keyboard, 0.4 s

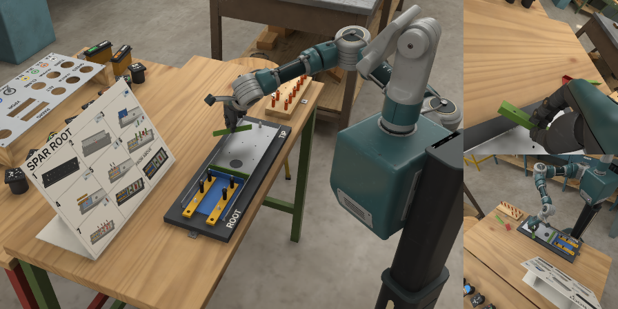R -4 932 1241, -1 100 -1, -26 1 96, 0, tips 15 38 124, 24 51 126, 7 52 125, -9 41 58, -21 40 53. Base. Camera 1013, 0 64 77, 100 0 0

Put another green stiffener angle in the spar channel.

> d13 r4 s43 k4 e22 ring -1 1 -1
